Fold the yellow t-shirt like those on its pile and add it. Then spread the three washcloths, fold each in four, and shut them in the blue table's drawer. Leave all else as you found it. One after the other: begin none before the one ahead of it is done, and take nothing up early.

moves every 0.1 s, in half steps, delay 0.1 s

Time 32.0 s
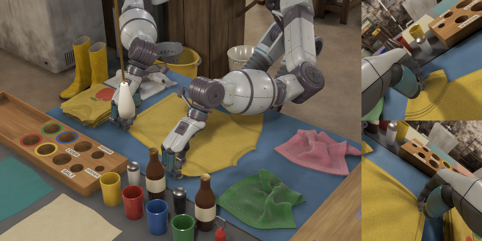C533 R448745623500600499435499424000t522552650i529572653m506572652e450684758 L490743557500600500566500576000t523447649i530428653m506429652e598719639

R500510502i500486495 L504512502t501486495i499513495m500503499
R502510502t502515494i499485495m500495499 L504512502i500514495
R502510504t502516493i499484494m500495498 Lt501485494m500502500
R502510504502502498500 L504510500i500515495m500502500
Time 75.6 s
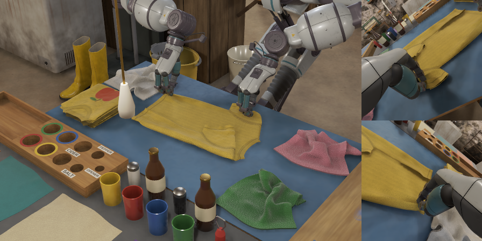C533 R484740670505600506436507424000t520556650i530567654m506566653e434685784 L553744637498600498566503575000t523448650i530430653m506431651e679648658

L496508494t502484494m500503499
hold
L498506496t502483494i500514495m500503500
L498506496t502482493m500502500
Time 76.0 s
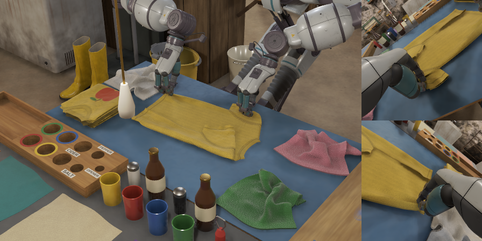C533 R484740670505600505435507424000t520556650i530567654m506566653e434685784 L552743637498600498566503575000t522448650i529431653m506434651e679649657

L498508496m500502500
Lt502482493i499515495
hold
Lm500502500
L500508498t503481492i500515494
Lt503480492m500502499
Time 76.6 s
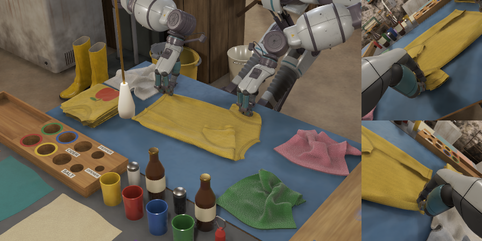C533 R484740670505600505435507424000t520556650i530567654m506566653e434685784 L552743636498600498566503575000t521448651i529432654m506436651e679649657

Li499516494m500502499
hold
hold
Lt504480492m501503499
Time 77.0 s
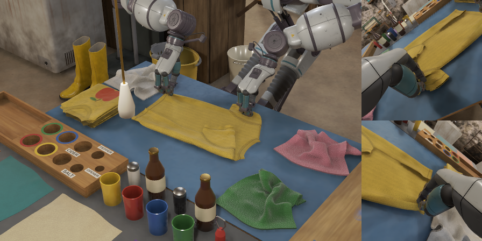C533 R484740670505600505435507424000t520556650i530567654m506566653e434685784 L552743636498600498566503575000t520448651i529432654m506437652e679649657

hold
L502506498
L500498498502500498500
L498486496502500496500i500516493
L496478494504498496500
L496474492506498494500i500517493
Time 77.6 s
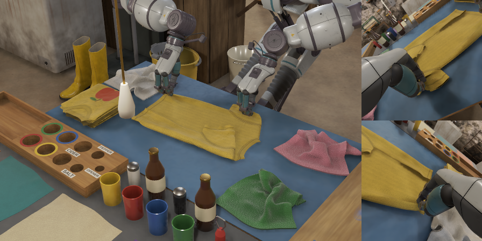C533 R484740669505600506435507424000t520556650i530567654m506566653e434685784 L552741636499600499566501576000t519447651i529432654m507437652e679649657

R500498500 L494472492506500494500
R498498498502500498500 L492472490506500494500
L490472488506498494500
R498500498 L490474488506498492500
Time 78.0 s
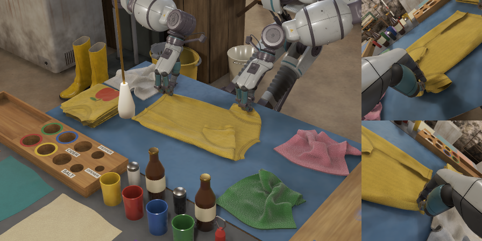C533 R484740669505600506436508424000t520556650i530567654m506566653e434684784 L551736634503600503565496576000t519446651i529432654m507437652e678650656

R498498496502498498500 L490476486506498494500
R496494496504498496500 L488476484506498494500
R494492494504498494500 L486476482504500494500
R494492490504498494500 L484478482504500496500
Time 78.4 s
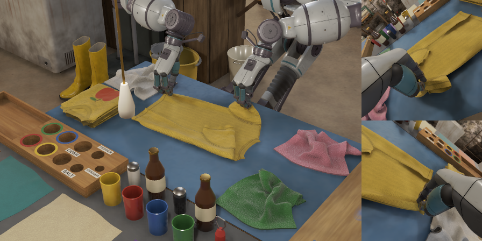C533 R483739669507599509437511424000t520556650i530567654m506566653e435684783 L548730631508599509564488576000t519446651i529432654m507437652e676661652

R492492490504500496500 L484480480504498496500
R492492490504500496500 L484482478504498494500e465646475
R492492488504500496500 L484484478504498494500e454644479
R492494488506498496500 L480484478504500494500
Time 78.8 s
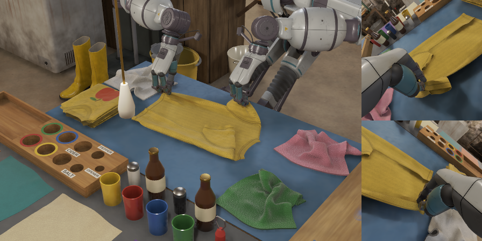C533 R482737667511599512437516424000t520556650i530567654m506566653e435683782 L545725627510599513562484576000t519446651i529432654m507437652e669686648

R490492490504498496500 L482488478504500494500e448570483
R490496490504498494500 L480490478504498494500e450548483
R488494488504500494500 L481488476504498494500
R490494486504500494500 L479492476504500494500
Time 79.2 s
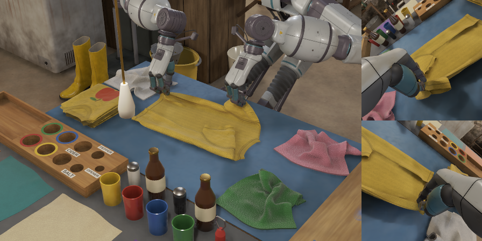C533 R480736665513598515439520423000t520556650i530567654m506566653e436683780 L542723623514598516561479576000t519446651i529432654m507437652e661696645

R490500488506498496500 L479498476504500494500
R490500488504498496500 L481500476504498494500
R490500488504500496500 L481502474502498494500
R488502488504500494500 L481504474502498496500
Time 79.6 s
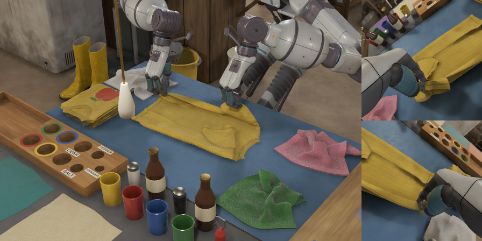C533 R478735662517597519440525424000t520556650i530567654m506566653e437682778 L538722617517596520560474576000t519446650i529432654m507437652e651704642

R490502488504498494500 L481506474504500496500
R490502488504498496500 L481508476504500494500
R490502486506498496500 L481508476504498494500
R490504488506498494500 L482510478504498494500
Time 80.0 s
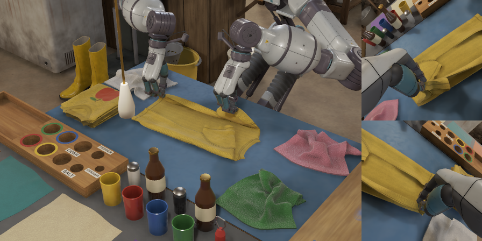C533 R476736659520595523442531424000t520556650i530567654m506566653e439683774 L534723611521595524558468575000t519446650i529432654m507437652e640709639

R490508490504500494500e506498486 L484514478504498496500
R492510490504500496500 L484518480504500496500
R492508490504498496500 L484520480504500494500
R492508490504498494500 L484524482504498494500e480500496
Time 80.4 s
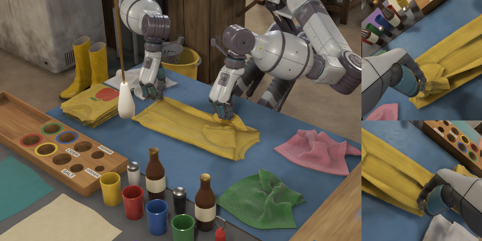C533 R474737657524593528444536425000t520556650i530567654m506566653e441683772 L531726607524593528556463574000t519446650i529432654m507437652e633711638

R492512492504500494500 L486526484504498494500e488488494
R494512494504500496500 L490524486504500496500e490488494
R496510494504500496500 L492524488504500496500e488498498
R496512494506498494500 L492528488504498496500e484506500
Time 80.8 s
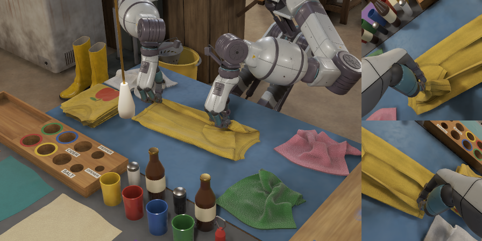C533 R473739655527591531446541426000t520556650i530567654m506566653e442685769 L528732603528591532554458573000t519446650i529432654m507437652e630710637

R494512494 L492528490504498496500
R496514496504498496500 L492528492504498496500
R498510498504500496500 L496522494502500496500
R500506498 L498516496
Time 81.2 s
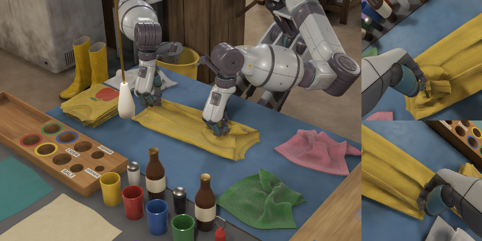C533 R473742654530589535449546427000t520556650i530567654m506566653e444686767 L527737601530589535551454572000t519446650i529432654m507437652e626712637

R498504498 L498508500500500498500
R500502500500500500500
R500500500 L500500500
hold
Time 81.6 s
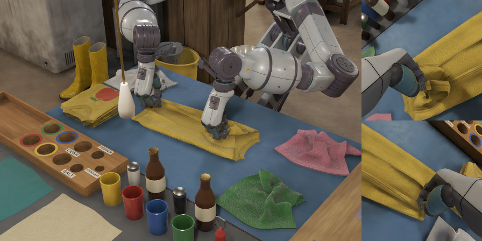C533 R472743654531588535449547428000t520556650i530567654m506566653e444687767 L526739601532588535551453572000t519446650i529432654m507437652e626712637

R500500500
hold
L498500500
R498500498 L496502496
R496500496 L494502494
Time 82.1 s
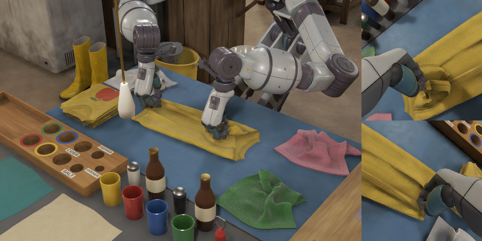C533 R472743654531588535449547428000t520556650i530567654m506566653e444687767 L527739601531588535551453572000t519446650i529432654m507437652e626712637

R496500496500498498500 L494502492
L494502490500500502500
R498500498 L494502490
R498500496 L494502492
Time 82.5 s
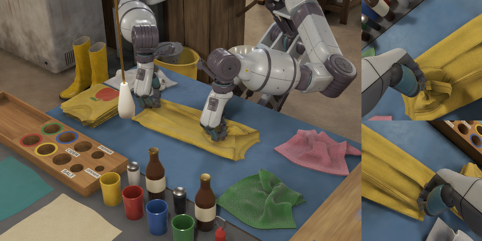C533 R472743653531588536450547428000t520556650i530567654m506566653e445687766 L525740599531588535551453572000t519446650i529432654m507437652e624712637

hold
hold
hold
hold
R500500500500500502500t504517493m501495498 Lt505482493i500516494
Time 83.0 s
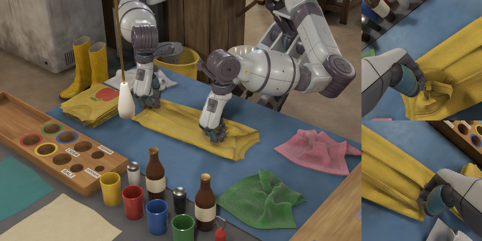C533 R472743653531588536450547428000t520556650i530567654m506566653e445687766 L524740598531588535551453572000t519446650i529432654m507437652e623712637

R498500500498500504500t503509496i499491496m500498499 L500500500498500502500t504490496i500510496m499499500
R498498498496500504500t501495501i499500499m500503501 L498498498496500504500t503503501i500501499m499494502
R498496498494500504500t501490503i500503501m500504502 L498496498494498506500t502508502i500498500m499493502
R498496498494500506500t501487503i500506501m500508502 L496496496494498506500t502513503i500493500m500491502
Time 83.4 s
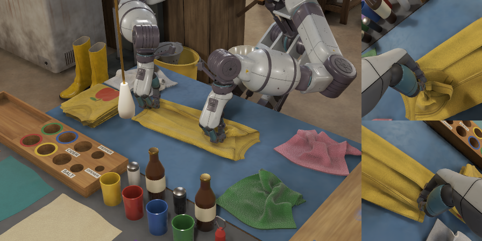C533 R471742652529590534449544427000t520554651i530568654m506567653e444686767 L524740598529590533552456573000t520448651i530432654m506433653e624712637

R496496496494500506500t501492502i500503501m500504501 L496496496494500506500t501509502i500495501m500496501
R494494494494502506500t500493500i500505500m500505500 L496494494494500506500t500507501i500494501m500495501
R494492494494502508500t500499500i500501500m500501500 L496492494494500508500t500502500i500499500m500498500
R494490494492500508500t500496500i500504500m500504500 L494490494492500508500t500504500i500496500m500495500
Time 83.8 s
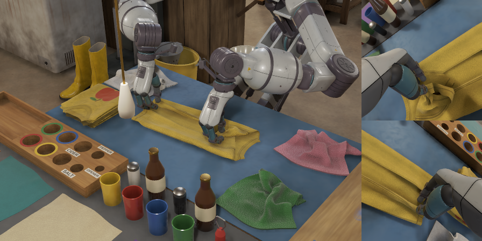C533 R470741651524593529446537425011t521542653i530573655m506574655e443685768 L523738596524593529554463576013t521459653i530425655m506426654e627712638

R494488492490500510500t500494500i500506500m500506500 L494490494490500510500t500505500i500495500m500494500
R494484492484500514500t500494500i500507500m500506500e488484518 L494486492486500514500
R496478492480500518500m500504500 L496480492482500518500i500497500
R494472492480500518500i500502500 L496474492480500518500
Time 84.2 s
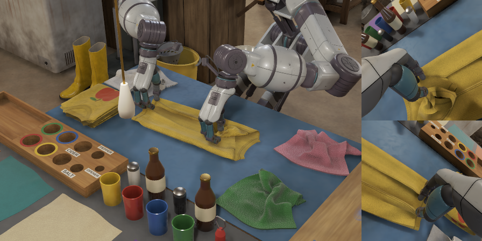C533 R468738649515597518443523421022t521537653i530580655m506580655e441683771 L521735594515597518557476579023t521464653i530420655m506420654e632712638

R494472490482500518500 L494474492482500518500
R494478490486500514500 L494476492486500514500
R496484492490500510500 L496486494490500510500
R496492496494500506500 L496492496494500506500
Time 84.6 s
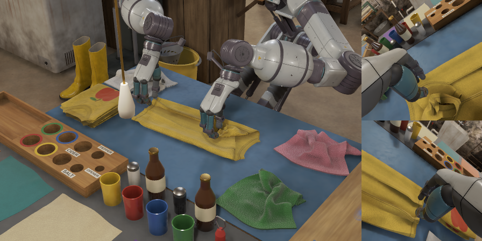C533 R467733646505600507441508419023t521536653i530580655m506580655e440681773 L520730592506600507558491581024t521464653i530420655m506420654e637710639

hold
R500500500 L500500500
hold
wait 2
R504500504498500500500i500499500 L508500508498500502500i500501500m500501500
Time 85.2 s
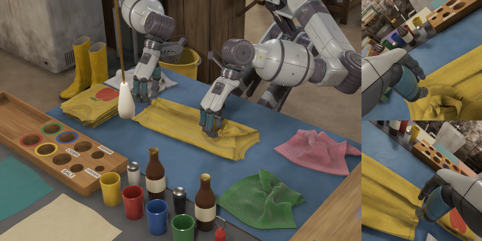C533 R467733646504600506441507419023t521536653i530580655m506580655e439680774 L520730592505600506558493581024t521464653i530420655m506420654e638710639

R508502508496500502500t500501500m500498500 L514498518496500504500t500498500i500502500m500502500
R512500512496500504500t501503500m500499500 L523496529494500504500t500496499m500501499e546478507
R516500514494500506500t501508498i500496499m500498499 L529496535494500504500t500498500m500501500e556470509
R520500516494500506500t500502500i500497500m500498500 L533496539494500506500t500498500i500502500m500501500
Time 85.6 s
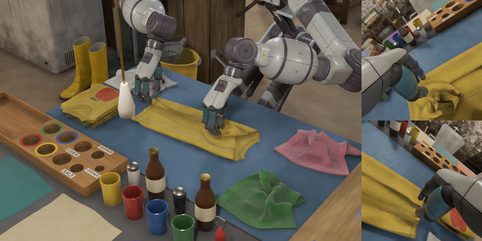C533 R468733648502600503441503419020t521538653i530579654m506579655e438681776 L523730596502600502558497581020t521462653i530422655m506421654e647706641

R520502518494500506500t500504499i500497499m500498499 L533498541494500508500t501493498i500506498m500503499
R520502518494500506500t500497501i500501501m500500501 L533500541494500508500t500499500i500503500m500502500
R520504518492500506500t500501500i500498500m500497500e492498516 L533502543494500506500t500499500i500501500m500501500
R524506519492500506500t500501500i500499500m500499500 L535506545492500506500t500493499i500504499m500502500
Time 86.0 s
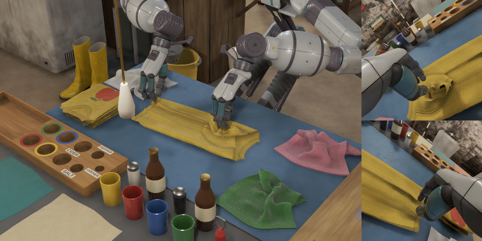C533 R472733651498600497441496419016t522541653i530577654m506577654e436682779 L530729605497600496558505581013t522458652i530425654m506423654e661696645

R526508521492500506500t501509498i500494498m500497499 L539512547492500506500t500500501i500501500m500502500
R524514521492500506500t500501500i500498500m500498500 L535518543494500506500t500498501i500503501m500504501
R518518516494500506500t499501501i500498501m500496501 L527526535494500506500i500501501m500504501
R510526508i500499501 L516534518t500495498i500503499m500502499
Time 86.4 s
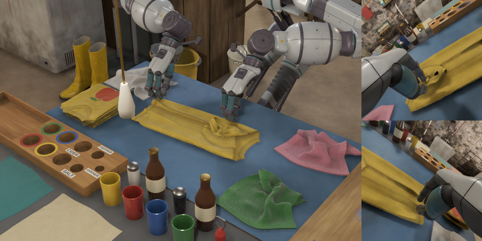C533 R477735656493599490441488420008t522545652i530573654m506574654e435684782 L537732614493599490558512581009t522457653i530427655m506426655e673677649

R504532502498500500500t500504499i500497499m500498499 L506536504t500499500i500501500m500502500
R500532498t502515495i500490496m500495497 L500536498
R500526500t500500501i500500501m500500499e500508502 L500530500
R500514500t499496502i500502502m500501501 L500516502
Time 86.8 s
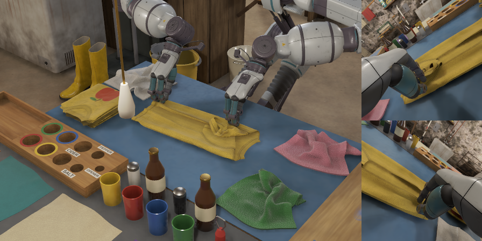C533 R478741656493599489441487420000t522551651i530567652m506569653e435688782 L538740615492599489558513581006t521455653i530429655m506429655e673677649

hold
Ri500501500 L500500500
hold
hold
hold
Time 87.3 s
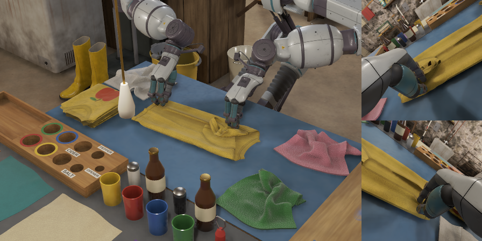C533 R478743656493599489441487420006t521545653i530571655m506571654e435688782 L538741615492599489558513581006t521455653i530429655m506429655e673677649

R500502500 L500502500
hold
R500504500 L500504498
R500504500 L500504498
R500506500 L500504500
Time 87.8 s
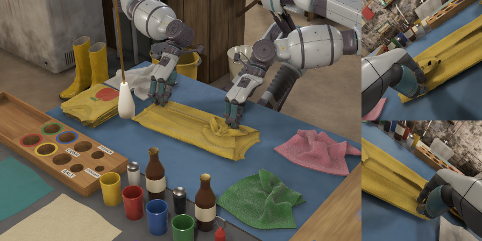C533 R478743656493599489441487420006t521545653i530571655m506571654e435688782 L538742615492599489558513581006t521455653i530429655m506429655e673677649

L498504500
R500504500 L498504500
R500506498 L500504498
Rt501499500
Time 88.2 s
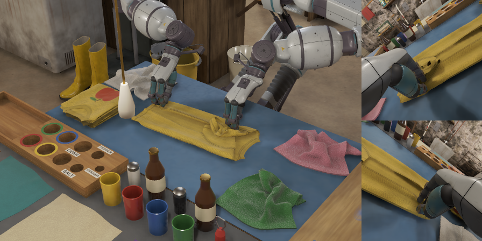C533 R478744656493599489441487420005t521545653i530571655m506571654e436689782 L538742615492599489558513581006t521455653i530429655m506429655e673678649

R500504500
Rt501498500 Lt500501500
L500504500
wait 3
Li500499499
hold
Rt501498501
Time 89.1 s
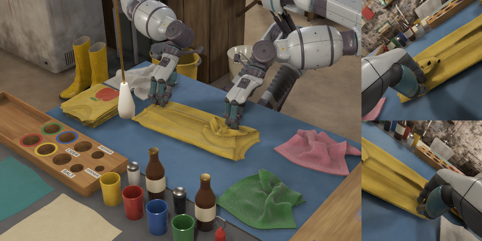C533 R478744656493599489442487420006t521545653i530571655m506571654e436689782 L538742615492599489558513581006t522455653i530429654m506429655e673678649

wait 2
Li500501501
Rt501497500
Lt499502500
hold
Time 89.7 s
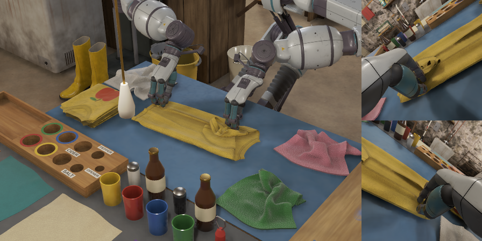C533 R478744656493599489442487420006t521545653i530571655m506571654e436689782 L538742615492599489558513581006t522455653i530428655m506429655e673678649

Rt501497501
hold
Rt501502500i500497500m500499500
Rt501506498i500495498m500498499 Lt500501501
Rt501507498i500494498m500497499
Rt500504499i500497499
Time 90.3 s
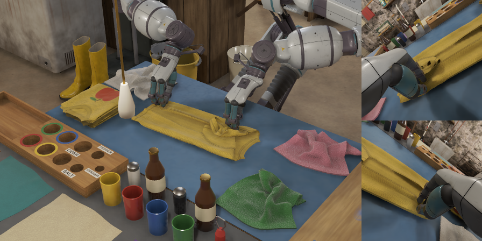C533 R478744656493599489442487420001t522548652i530568654m506570654e436689782 L538742615492599489558514581006t521455653i530429655m506429655e673678649

Rm500499500
Rt500499500
Rt500499500i500501500 Lt500502501i500499500m500499500
R498500498t500498500i500502500m500501500 L498504498500502500500t500505500i500497499m500497499
R498500496502498500500t500497502i500504501m500502501 L496504496t500503500i500499499m500500499
R496502494t500493502i500507501m500506501 L496504494502502498500t500506500i500495499m500497500
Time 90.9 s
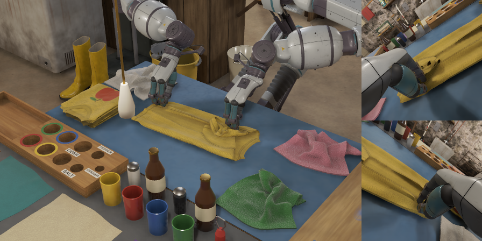C533 R478744656493599489442487420000t522548652i530568653m506569654e436688782 L538742615492599489558514580008t521456653i530428654m506427654e673678649

R496504494502500500500t500495502i500505501m500504501 L496504494i500496500
R496504496t500491501i500506501m500506501 L496504494t500508500i500492500m500495500
R496504496t499494501i500501500m500501500 L496504494t500506500i500495501m500497500
R496504496t500491501i500503500m500503500 L496504494t500509500i499492501m500495500
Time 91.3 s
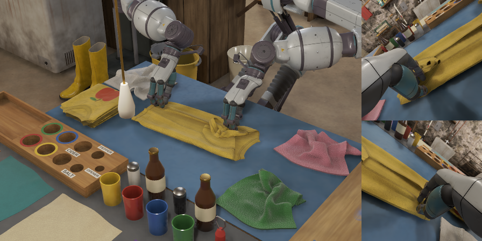C533 R477744655493599490442488419011t522544653i530575655m506575655e436688781 L537742614493599490559512580018t521461653i530422653m506424654e672681649

R496504496t499493501i500500499m500500499 L496504494502500500500
R496506496502500500500t500490500i500504500m500503500 L496504494t500510500i500492500m500494500
R496506496502500498500t500493500i500501500m500501500 L496504496m500496500
R496504496t500490500i500504500m500504500 L496504496t500510500i500492500m500494500
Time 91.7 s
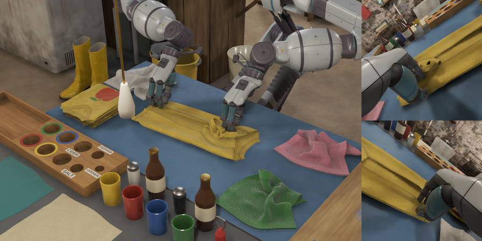C533 R477744654493599491442489419018t521538653i530577654m506577654e436688781 L536742613493599491559512580031t521468652i529415654m506419654e671682649

R496504496502500498500 L496504496500500498500t500509501m500495501
R496504496t500489500i500506500m500506500 L496504494t500510501i500494500m500494500
R496506496t500492501i500503501m500503501 L496504494t501509501i500498500m500493500
R496506496502500500500t500490500i500506500m500505500 L496504496t501509501i501501500m500493500
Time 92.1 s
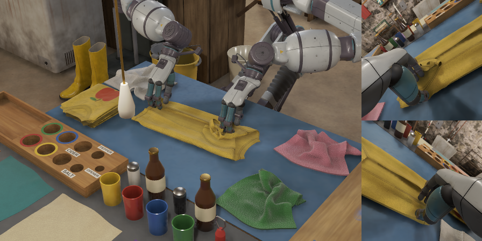C533 R476744653494600492442491419030t521531652i530581654m506582654e437688780 L536742612494599491559511580044t521475653i529408654m506413654e670685648

R496504496t500492501i500503500 L496504496t500509501i500500501
R496506496t500489501i500506500m500506500 L496504496t500508500
R496506496500500498500t500493501i500503500m500504500 L496506496t500507500i500498500m500498500
R496506498t501491500i500506500m500505500 L496506496t500507500i500497500m500498500
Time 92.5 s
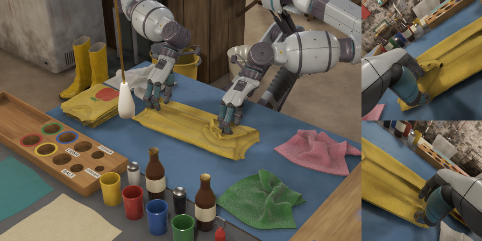C533 R475743652495600493442492419042t521524653i530587654m506587655e437688779 L535742611494599491559511580053t521481653i529408655m506407654e670687648

R496506498t501493500i500504500 L498504496m500498500
L498504494t501507500i500496500m500496500
R500504498 L496504494500500500500t501505500i500498500m500497500
Rt500505501i500497500m500498500 L496504494t500506500i500496500m500495500
